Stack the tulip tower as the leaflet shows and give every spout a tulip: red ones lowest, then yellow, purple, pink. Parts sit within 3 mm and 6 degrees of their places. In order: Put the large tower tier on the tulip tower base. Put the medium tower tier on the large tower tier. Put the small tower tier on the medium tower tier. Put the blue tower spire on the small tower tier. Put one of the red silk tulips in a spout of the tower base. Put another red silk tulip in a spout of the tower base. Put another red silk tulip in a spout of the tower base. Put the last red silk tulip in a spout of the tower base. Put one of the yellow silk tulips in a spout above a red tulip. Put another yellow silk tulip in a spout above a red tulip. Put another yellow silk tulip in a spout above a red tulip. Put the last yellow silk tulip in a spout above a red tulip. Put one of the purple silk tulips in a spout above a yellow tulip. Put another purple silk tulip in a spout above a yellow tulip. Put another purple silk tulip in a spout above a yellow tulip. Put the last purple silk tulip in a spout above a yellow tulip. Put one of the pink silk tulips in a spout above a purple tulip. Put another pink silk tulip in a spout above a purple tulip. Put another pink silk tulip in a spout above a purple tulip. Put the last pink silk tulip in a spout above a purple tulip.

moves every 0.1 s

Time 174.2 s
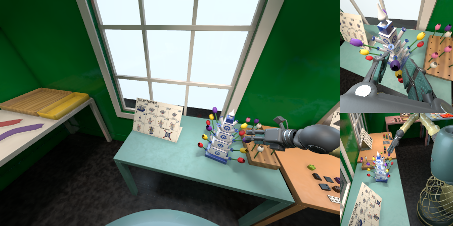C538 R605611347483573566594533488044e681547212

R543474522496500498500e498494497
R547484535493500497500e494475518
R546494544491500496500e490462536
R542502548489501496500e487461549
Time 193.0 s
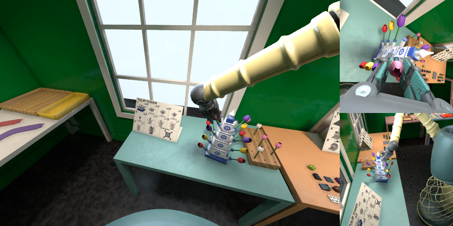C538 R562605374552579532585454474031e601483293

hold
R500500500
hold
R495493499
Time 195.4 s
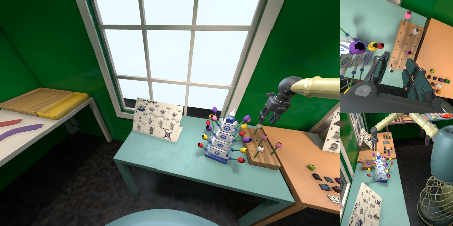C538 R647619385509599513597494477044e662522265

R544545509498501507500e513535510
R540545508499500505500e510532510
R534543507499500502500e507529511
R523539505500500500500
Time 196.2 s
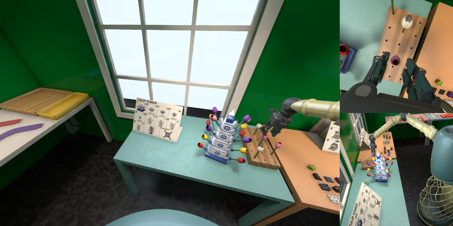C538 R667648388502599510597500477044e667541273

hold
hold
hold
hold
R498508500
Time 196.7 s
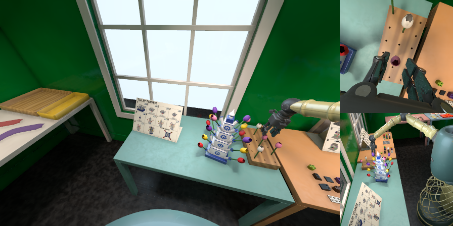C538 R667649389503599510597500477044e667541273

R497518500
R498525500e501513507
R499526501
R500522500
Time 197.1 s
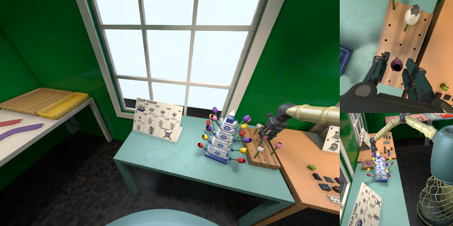C538 R666659389503599510597500477044e667546276

R500515500
R499506500
R499501499
hold
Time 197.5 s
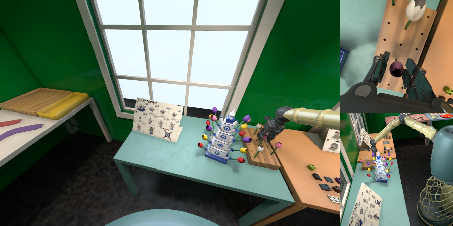C538 R666663389503599510597500477044e667547277

R499499500500500500481
hold
hold
hold
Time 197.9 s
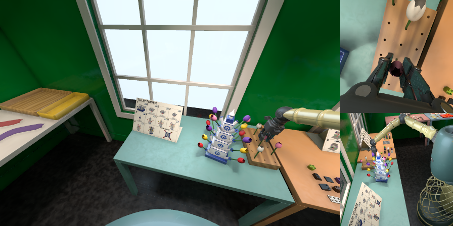C538 R666663389503599510597500477027e667547277

hold
hold
R499488500
R499475500
R499464500e501487490
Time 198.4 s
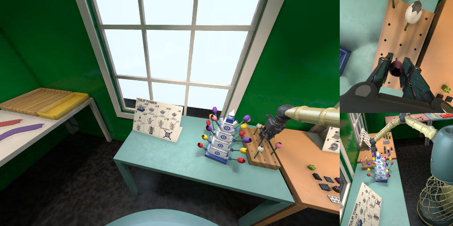C538 R666658389503599510597500477027e666545276

R496458501e501486489
R487453506e496481495
R476448513e490476503
R465448519e484474511
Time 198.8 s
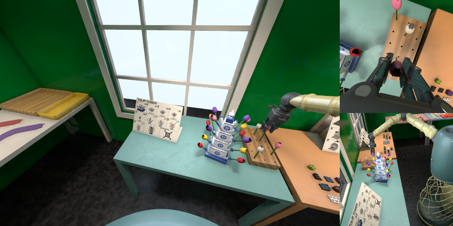C538 R661639391503599511597500477027e665537274

R459449523e480474517
R458453525e478477520
R458455527e477479522
R456456528e475480523
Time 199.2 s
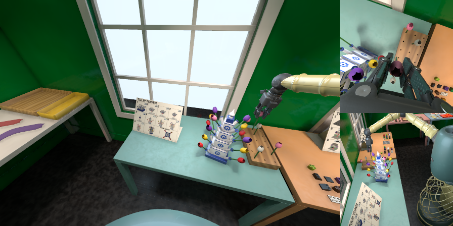C538 R646620400503599510597499477027e656526281

R456456528e473481524
R455457528499500500500e471482525
R455458527498500500500e466482529
R453460527492500498500e455484539
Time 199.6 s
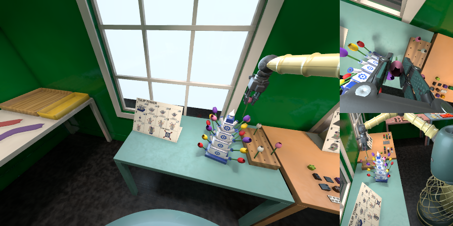C538 R625599414503600509597499477027e643518293

R452462526486500495500e443489549
R450466525482500494500e435496553
R448469522481500494500e429503555
R444477517480500493500e425510552
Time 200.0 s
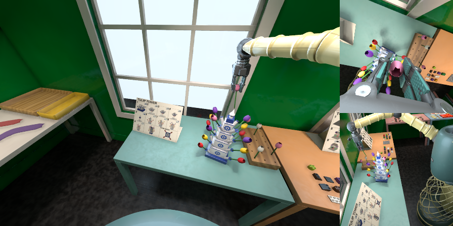C538 R604584424510598485597487478027e617516314

R440486511480500493500e426517548
R443502502482500494500e441519537
R452515493486500495500e462516523
R472521487492500497500
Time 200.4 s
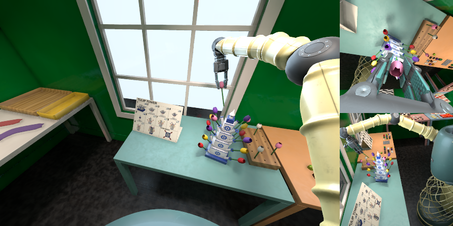C538 R583582426517591463595475482027e593522329

R488522486496500499500
R497516489
R500511493
R501506496
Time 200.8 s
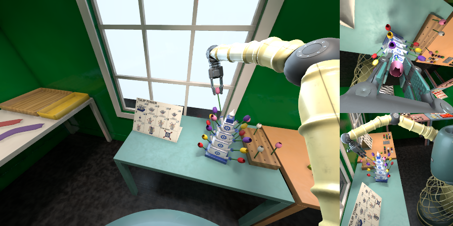C538 R577590421519589458595472484027e593522329

R501504497
hold
hold
hold
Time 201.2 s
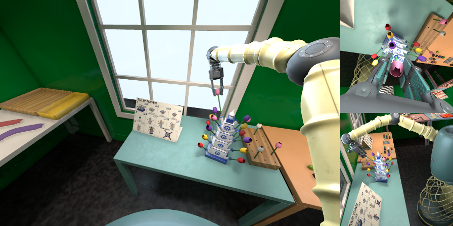C538 R577591421519589458595472484027e594522329

R500503496
R501506493
R502508492
R502508493
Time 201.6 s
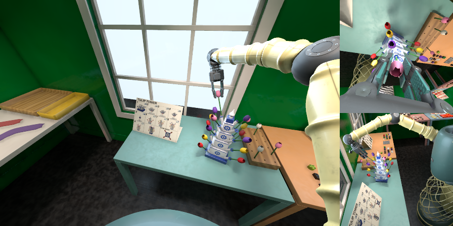C538 R578593418519589458595472484027e596521328

R501508494
R501506496
R501504497
hold
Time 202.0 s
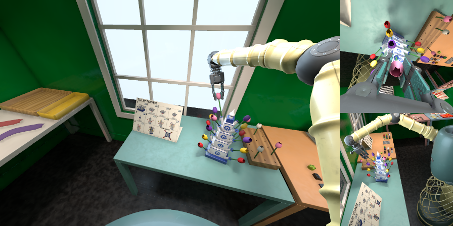C538 R579596416519589458595472484027e598521327

hold
R499499500
R499500499
R501505496
R503511493e510502497
R503515490
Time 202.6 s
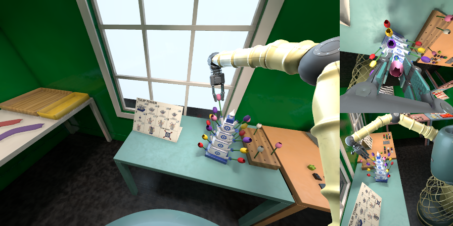C538 R579599415519589458595472484027e601521326

R503515490
R502513491
R501509493
R501504496500501500500
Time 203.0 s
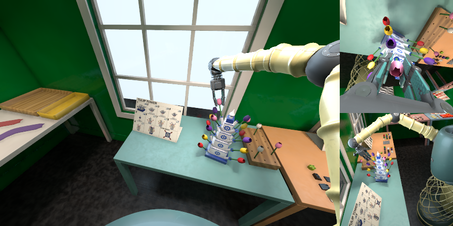C538 R580604411519589458595472484027e604521325

hold
hold
hold
R500501500500500500516
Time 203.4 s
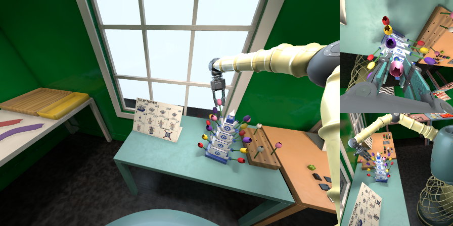C538 R580605411519589458595472483027e604521324

hold
hold
hold
R498494503
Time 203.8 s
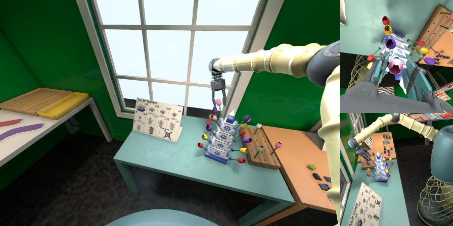C538 R580605411519589458595472483044e604521324

R496484509
R496476516e487503508
R498470523
R512472528501499500500
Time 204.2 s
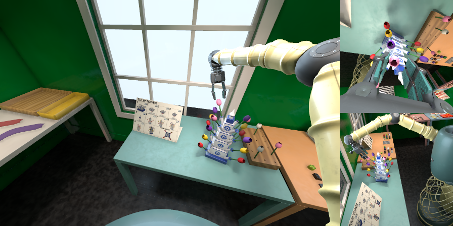C538 R580594419518589458595473483044e599522327

R532479533503499501500
R549493531506500502500
R559508525510500502500e521517500
R562522516512500503500e536514491
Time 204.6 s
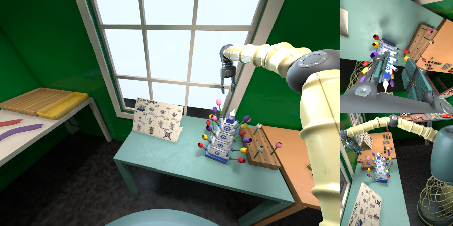C538 R601593431515593467596478481044e599528330

R562529509513500503500e544510485
R560535504513499503500
R558537502513499503500
R557538502513500504500
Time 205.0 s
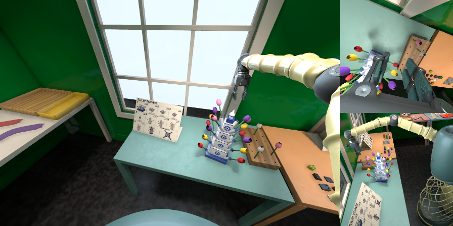C538 R626608433510598484597486478044e617533324

R557539502514500504500e545518478
R556541502514500504500e543522478
R555543502513500504500e538525480
R550544502512500503500e532526484
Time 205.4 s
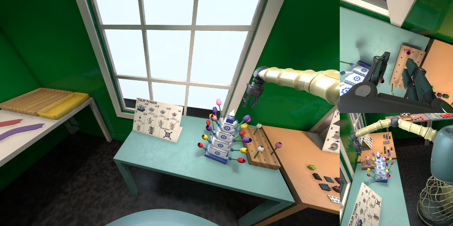C538 R649625434504600502597497477044e633543316

R544546502509500502500e523529490
R533545502506500501500e515531496
R519541501
R508533500
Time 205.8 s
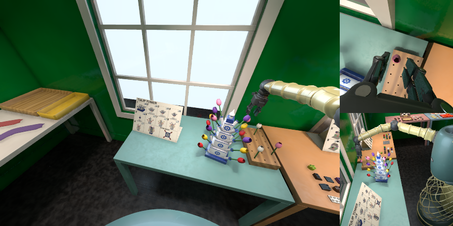C538 R661644434502600509597500477044e640555314

R501523500
R500514500
R500506500501500500500
hold
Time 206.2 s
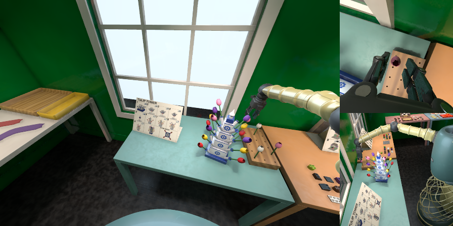C538 R661649435502599510597500477044e640558315

hold
hold
hold
R499509499
